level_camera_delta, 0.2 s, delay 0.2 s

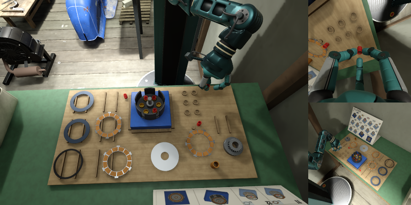R 201 532 349, 9 100 -3, 80 -5 60, 19, tips 0 -16 153, 14 8 153, -19 11 152. Base. Camera 1450, -1 89 46, 100 1 0

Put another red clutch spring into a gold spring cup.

R417465469500474501497t500502499i498498498m500500500 B500500500
